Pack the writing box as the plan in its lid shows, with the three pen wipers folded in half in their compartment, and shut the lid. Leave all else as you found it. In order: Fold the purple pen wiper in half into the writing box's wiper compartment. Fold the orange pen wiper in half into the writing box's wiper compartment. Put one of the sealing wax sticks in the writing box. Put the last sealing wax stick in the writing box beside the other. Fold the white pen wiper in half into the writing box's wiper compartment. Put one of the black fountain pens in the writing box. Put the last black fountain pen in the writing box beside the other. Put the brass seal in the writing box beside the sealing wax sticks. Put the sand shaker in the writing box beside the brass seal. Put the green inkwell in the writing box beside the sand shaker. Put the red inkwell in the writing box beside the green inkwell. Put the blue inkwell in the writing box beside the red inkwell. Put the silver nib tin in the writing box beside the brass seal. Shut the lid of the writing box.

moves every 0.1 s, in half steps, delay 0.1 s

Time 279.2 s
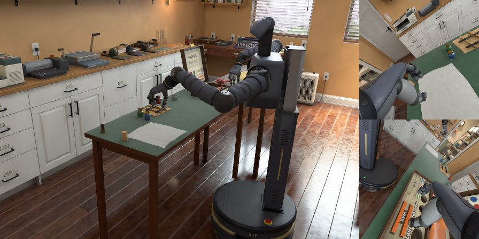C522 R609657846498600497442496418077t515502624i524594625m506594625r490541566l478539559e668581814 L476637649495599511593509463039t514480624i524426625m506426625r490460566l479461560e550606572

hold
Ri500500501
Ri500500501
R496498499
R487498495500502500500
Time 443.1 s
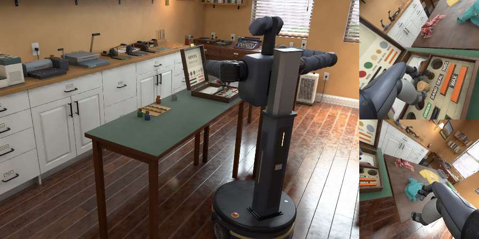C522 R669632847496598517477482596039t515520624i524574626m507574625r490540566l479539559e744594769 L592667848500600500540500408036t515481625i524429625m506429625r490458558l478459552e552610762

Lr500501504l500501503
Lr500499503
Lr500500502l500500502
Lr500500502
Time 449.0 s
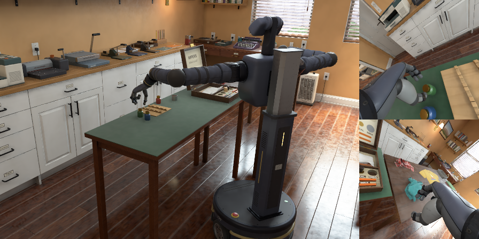C522 R669632847496598517477482596039t515520624i524574626m507574625r490540566l479539559e744594770 L442660721501600501597500477039t515480625i524426625m506426625r490460566l478461560e499599641

hold
hold
L500504500
L500508500i500501500m500501500
L501516498497500501500
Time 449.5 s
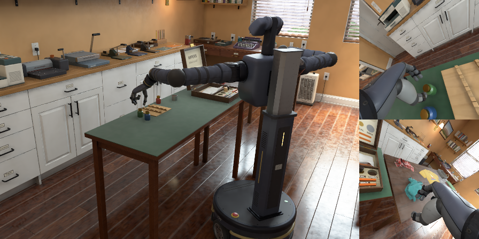C522 R669632847496598517477482596039t515520624i524574626m507574625r490540566l479539559e744594770 L442660721500600501597500477039t515480625i524426625m506426625r490460566l478461560e499599641

L502524496
L501528498
L500528500
L500524500
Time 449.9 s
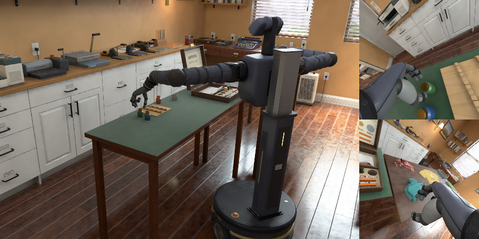C522 R669632847496598517477482596039t515520624i524574626m507574625r490540566l479539559e744594770 L442665720500600499597500477038t515480625i524427625m506427625r490460566l478461560e498599642

L502518501
L502512501
L500506500
hold
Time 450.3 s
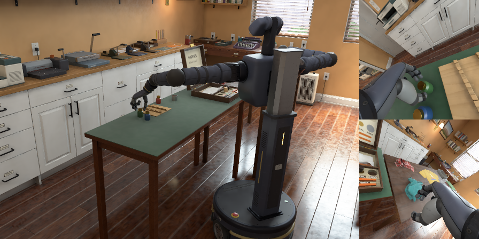C522 R669632847496598517477482596039t515520624i524574626m507574625r490540566l479539559e744594770 L443669720500600499597500477038t515480625i524427625m506427625r490460566l478461560e498599643

hold
L500500500
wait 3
Lt500494500i500505500m500505500
hold
Lt500495500i500505500m500505500
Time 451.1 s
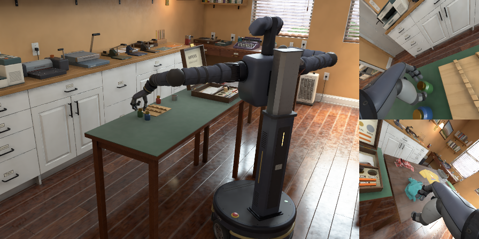C522 R669632847496598517477482596039t515520624i524574626m507574625r490540566l479539559e744594770 L442669720500600499597500477030t515476625i524431625m506431625r490460566l478461560e498599643

Lt500495500i500505500m500505500
Lt500495500i500505500m500505500
Lt500495500i500505500m500505500
Lt500501500i500505500m500505500
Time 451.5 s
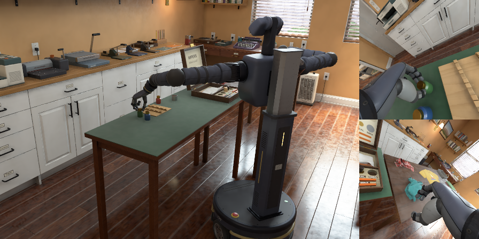C522 R669632847496598517477482596039t515520624i524574626m507574625r490540566l479539559e744594770 L442669720500600499597500477020t515472625i524436626m506436626r490460566l478461560e498599643

Lt500498500i500501500m500501500
Lt501492498i499502499m500502499
Lt501485496i499504498m500504498r500500497l501499498
Lt502483495i499507498m499506497
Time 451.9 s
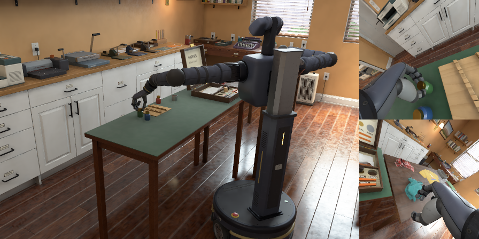C522 R669632847496598517477482596039t515520624i524574626m507574625r490540566l479539559e744594770 L442669720500600499597500477018t515471625i524437625m506437626r490460565l479461559e498599643

Lm499507497r500500497l501499497
Lt501485496r500500497
Li498508498m500507497r500500497l500500498
Lr500500497l500500498
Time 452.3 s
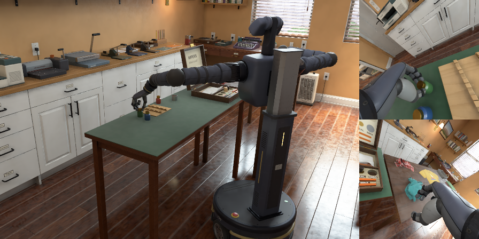C522 R669632847496598517477482596039t515520624i524574626m507574625r490540566l479539559e744594770 L442669720500600499597500477017t515470624i524437626m506437625r490460561l479460556e498599643

hold
Lr500499497l500499498
hold
Ll500499498
hold
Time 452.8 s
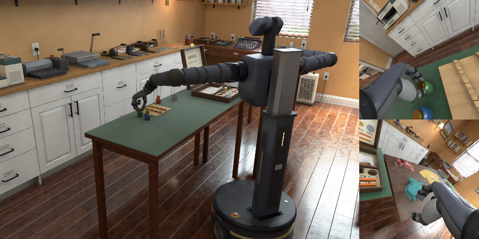C522 R669632847496598517477482596039t515520624i524574626m507574625r490540566l479539559e744594769 L442669720500600500597500477017t515470624i524437626m506438625r490459558l478459552e498599643

L500498500r500499499l500499498
L500494500
L500488500
L502482501502500501500r499499499
L504476502
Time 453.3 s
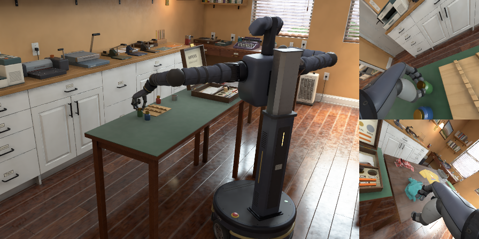C522 R669632847496598517477482596039t515520624i524574626m507574625r490540566l479539559e744594770 L442668720500600500597500477017t515470624i524437626m506438625r490458557l478458551e498599642

L503470503
L504470506500502500500
L506476507
L504482506500502500500
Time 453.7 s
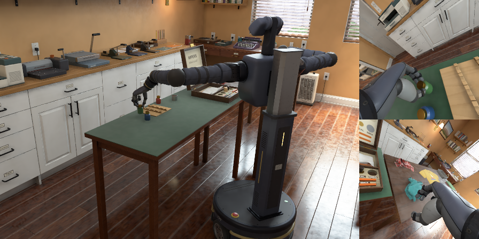C522 R669632847496598517477482596039t515520624i524574626m507574625r490540566l479539559e744594770 L443662721500600500597500476017t515470624i524437626m506438625r490458556l478458551e499598641

L503490503
hold
hold
hold
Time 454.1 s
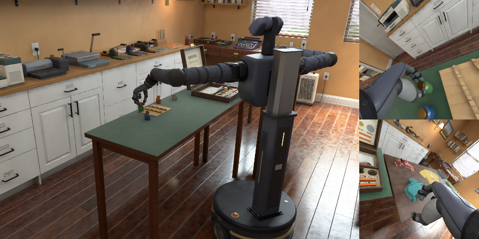C522 R669632847496598517477482596039t515520624i524574626m507574625r490540566l479539559e744594770 L444660722500600500597500475017t515470624i524437626m506438625r490458556l478458551e499598641

L504496502
L508492506500502500500
L516484513500504500500
L525478522500506500500
L535474530498506499500
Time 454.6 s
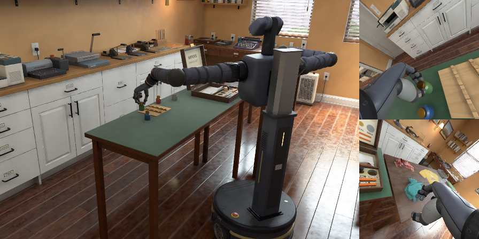C522 R669632847496598517477482596039t515520624i524574626m507574625r490540566l479539559e744594770 L446658724500600500596500474017t515470624i524437626m506438625r490458556l478458551e498598642

L540474533498508499500
L545478537500510500500
L548484540500510500500t500486496r500499500
L551488544500510500500
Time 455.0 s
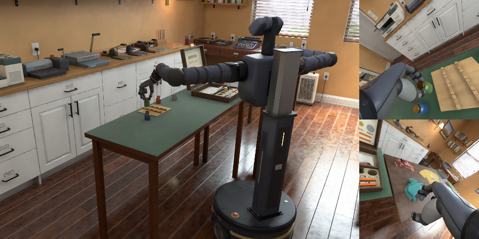C522 R669632847496598517477482596039t515520624i524574626m507574625r490540566l479539559e744594770 L455653731500600500595500468017t515470624i524437626m506438625r490458556l478458551e497599644

L555494545501510498500
L559496549501512498500
L564496554500514500500
L570496556498514499500
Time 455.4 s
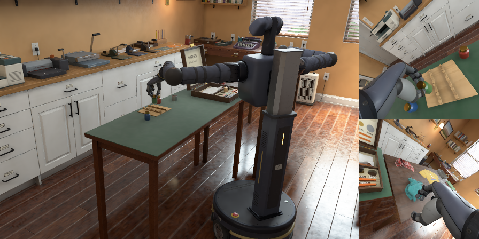C522 R669632847496598517477482596039t515520624i524574626m507574625r490540566l479539559e744594770 L467652741500600500592500460017t514470624i524438626m506437625r490457556l478458551e494599651

L571496557499514497500
L572496559501514498500
Re498500499 L576496561500514500500e482498562
L578496562500514500500e483496571
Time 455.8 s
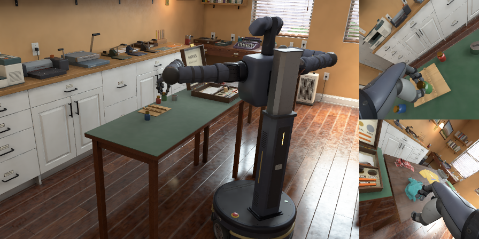C522 R669632847496598517477482596039t515520624i524574626m507574625r490540566l479539559e744594770 L482651754501600500587499451017t514470624i524438626m506437625r490457556l478458551e490600663

L577496564500516500500e485496574
L578500562498516499500
L578498562500516500500
L577498559501516498500
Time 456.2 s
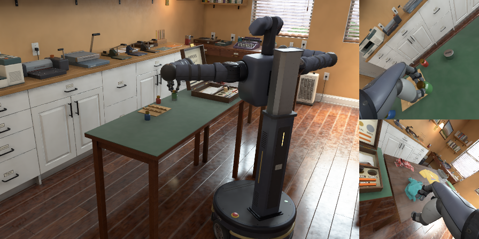C522 R669632847496598517477482596039t515520624i524574626m507574625r490540566l479539559e744594770 L499651767500600499581499441017t514470624i524438626m506437625r490457556l478458551e488600679

L577498559501516498500
L576500557500514500500e506498583
L576500557500514500500e510494583
L577498555500516500500
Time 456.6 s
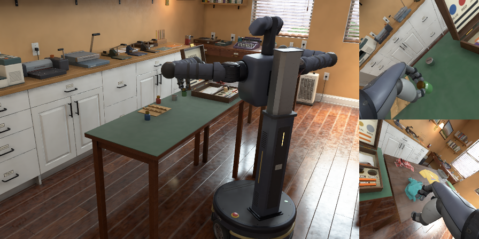C522 R669632847496598517477482596039t515520624i524574626m507574625r490540566l479539559e744594770 L515651779500600499574499433017t514470624i524438626m506437625r490457556l478458551e489600697

L577498553501518498500
L579500554501518498500
L579500554500518500500
L581500554500518500500e535500580
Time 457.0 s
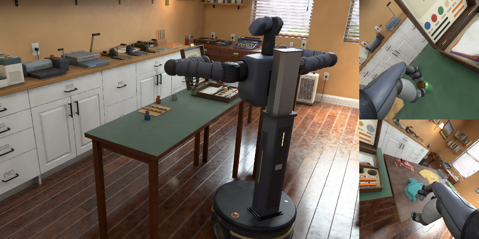C522 R669632847496598517477482596039t515520624i524574626m507574625r490540566l479539559e744594770 L532651791501600499565498424017t514470624i524438626m506437625r490457556l478458551e494601714

L580502552500516500500e536494574
L578502551500516500500
L577500553503516499500
L575500554503516499500
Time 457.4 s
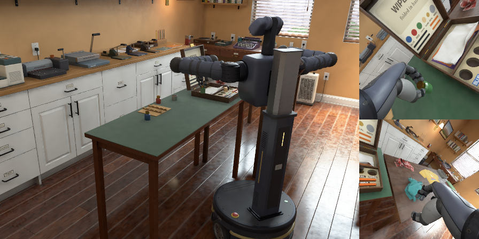C522 R669632847496598517477482596039t515520624i524574626m507574625r490540566l479539559e744594770 L549651802501600498555498416017t514470624i524438626m506437625r490457556l478458551e503600730

L571502552500514500500
L567502553500512500500e553496560
L563502551500510500500
L558502553501508498500
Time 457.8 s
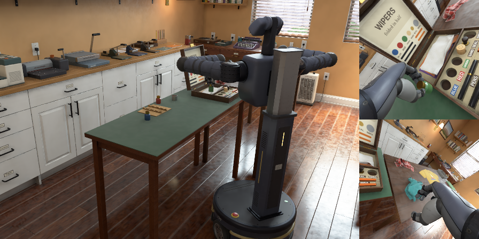C522 R669632847496598517477482596039t515520624i524574626m507574625r490540566l479539559e744594770 L564652814500600498546498411017t514470624i524438626m506437625r490457556l478458551e514600742

L555504554501506498500
L554504556502506501500
L552506555502506501500
L548508551
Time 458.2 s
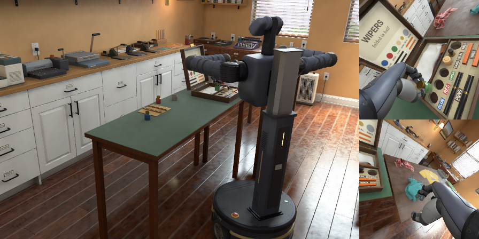C522 R669632847496598517477482596039t515520624i524574626m507574625r490540566l479539559e744594770 L576653826501600498542498409017t514470624i524438626m506437625r490457556l478458551e526602752

L541508546500502500500e551500528
L534512538e546502524
L524514530e536504518
L517518521503502499500
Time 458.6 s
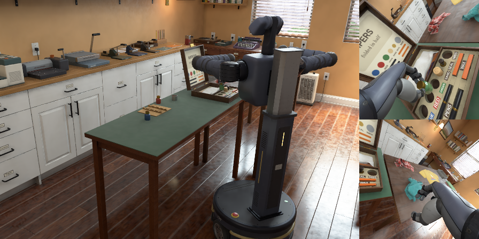C522 R669632847496598517477482596039t515520624i524574626m507574625r490540566l479539559e744594770 L584655835501600497540497409017t514470624i524438626m506437625r490457556l478458551e536603757

L511518516t502486496i499508497
L505516509
L505510504
L502504501
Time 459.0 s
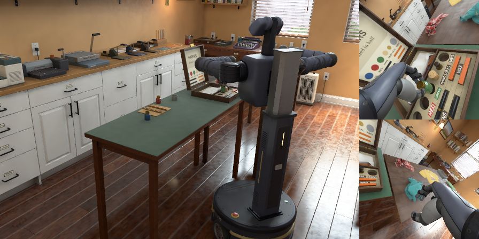C522 R669632847496598517477482596039t515520624i524574626m507574625r490540566l479539559e744594770 L586659838501600498540498408017t514470624i524438625m506438625r490457556l478458551e538605758

hold
hold
L500502496504500502500
L501504494506500502500
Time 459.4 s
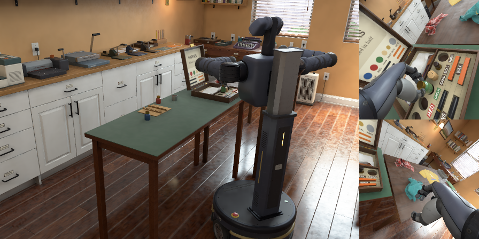C522 R669632847496598517477482596039t515520624i524574626m507574625r490540566l479539559e744594770 L586659838501600499540498408017t514470624i524438625m506438625r490457556l478458551e538605758

L502508496
L500508500502500501500
L500508500
L500506500
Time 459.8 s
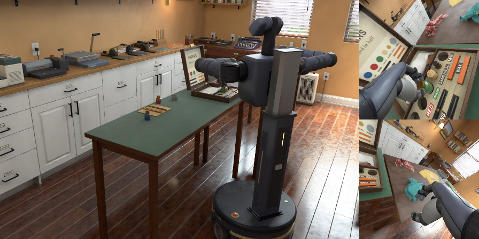C522 R669632847496598517477482596039t515520624i524574626m507574625r490540566l479539559e744594770 L586661838500600501540501408017t514470624i524438625m506438625r490457556l478458551e538606758

L501506498
L501506498
hold
hold
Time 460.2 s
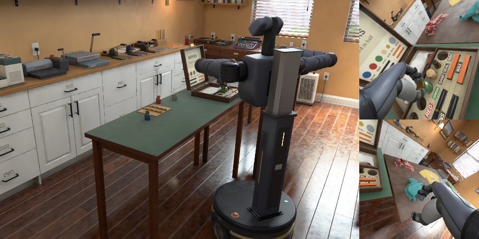C522 R669632847496598517477482596039t515520624i524574626m507574625r490540566l479539559e744594770 L586663837500600501540501408017t514470624i524438625m506438625r490457556l478458551e538607758

hold
L500504500
L499508502
L499510502
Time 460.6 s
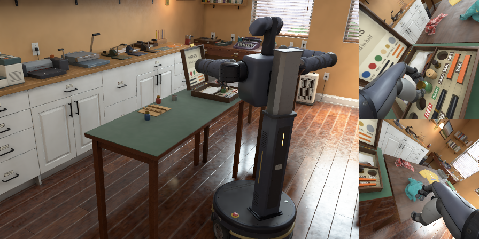C522 R669632847496598517477482596039t515520624i524574626m507574625r490540566l479539559e744594770 L586664838500600501540501408017t514470624i524438625m506438625r490457556l478458551e538608758

L500510500
L500508500
L500506500
L500506500
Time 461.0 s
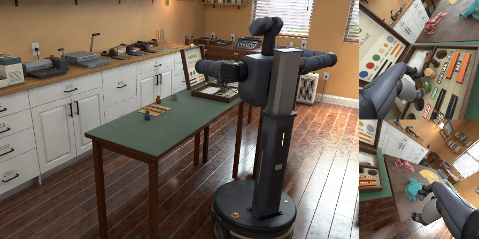C522 R669632847496598517477482596039t515520624i524574626m507574625r490540566l479539559e744594770 L587665838500600501540501408017t514470624i524438625m506438625r490457556l478458551e538609758

hold
L498502499
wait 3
Lt501493498i499504499m500503499
Lt499500500i500501500m500501500
Lt500501500i500498500m500498500
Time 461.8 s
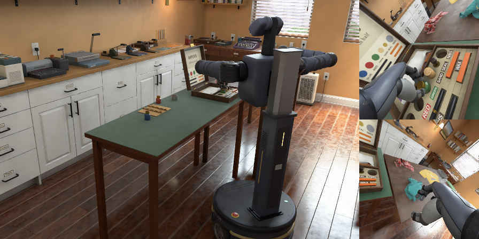C522 R669632847496598517477482596039t515520624i524574626m507574625r490540566l479539559e744594770 L586666838500600501540501408018t514471624i524438625m506437625r490457556l478458551e538609758

Lt500502500i500497500m500497500
Lt500503500i500496500m500496500
Lt501507500i500493500m500493500r500501502l500501501
Li500493500m500493500r500500504l501503503
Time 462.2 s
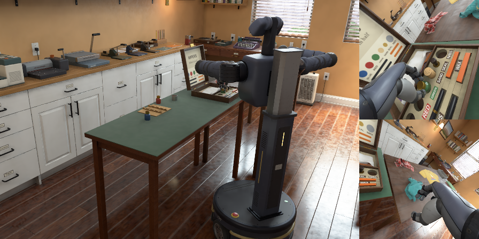C522 R669632847496598517477482596039t515520624i524574626m507574625r490540566l479539559e744594770 L586666838500600501540501408025t514474625i524434625m506433625r490457556l478458551e538609758

Lr500501504l500501504
Lt500501500r500503504l500501503
Lr500503504l500499504
Ll501501504
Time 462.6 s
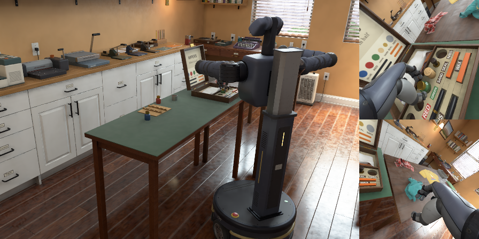C522 R669632847496598517477482596039t515520624i524574626m507574625r490540566l479539559e744594770 L586666838500600501540501408036t515479625i524428625m506427625r490460562l478460555e538609758

Lr500500502l501501504
Lr500500502
hold
Lr500499501
L500498500r500499501
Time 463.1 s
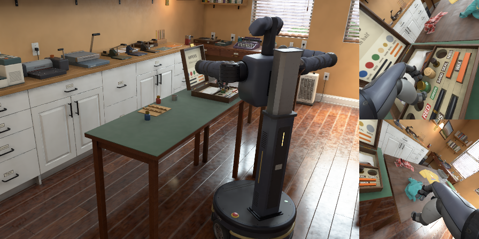C522 R669632847496598517477482596039t515520624i524574626m507574625r490540566l479539559e744594770 L586666838500600501540501408036t515479625i524428625m506427625r490460565l479461560e538609758

L500494500
L500486500
L501478498
L499472497500498500500
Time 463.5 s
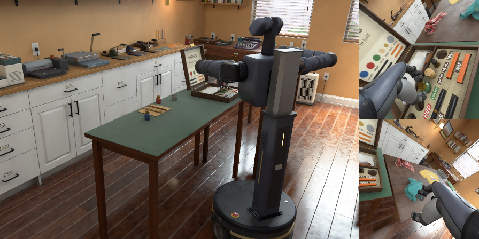C522 R669632847496598517477482596039t515520624i524574626m507574625r490540566l479539559e744594770 L586664838500600501540501408036t515479625i524428625m506427625r490460566l479461560e538608758

L498470499
L494468493i500499500e492476499
L484468482498498499500
L465470470
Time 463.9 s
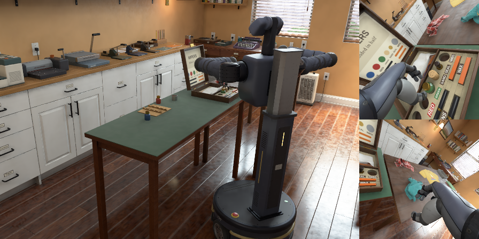C522 R669632847496598517477482596039t515520624i524574626m507574625r490540566l479539559e744594770 L585657836500600501541501409037t515479625i524427625m506427625r490460566l479461560e536604757

L451476457498496499500
L443482451498494499500
L438490452498494499500
L434498452500492500500e441492459
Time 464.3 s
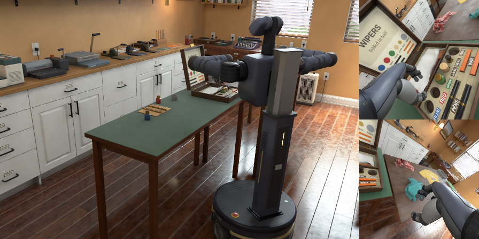C522 R669632847496598517477482596039t515520624i524574626m507574625r490540566l479539559e744594770 L573653826500600500544500410037t515479625i524427625m506427625r490460566l479461560e523602750

L425500451499492502500
L417500449497492501500
L409500448498490499500
L405502448500488500500e437498429
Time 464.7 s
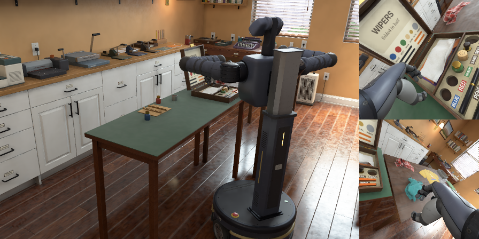C522 R669632847496598517477482596039t515520624i524574626m507574625r490540566l479539559e744594770 L556653816500600500550500413037t515479625i524427625m506427625r490460566l479461560e509602738

L402500449500488500500e442492427
L403500452498490499500e447492425
L402502455498490499500
L402498460500490500500
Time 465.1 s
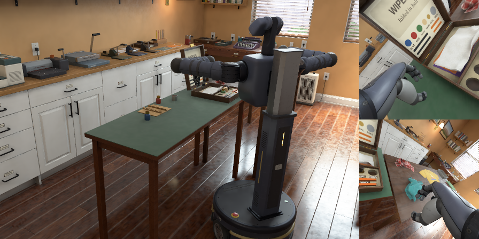C522 R669632847496598517477482596039t515520624i524574626m507574625r490540566l479539559e744594770 L535653806500600500557500418037t515479625i524427625m506427625r490460566l479461560e498601722

L401500462499490502500
L402500464499490502500
L398502469500488500500e477496436
L394502474500488500500e480490439
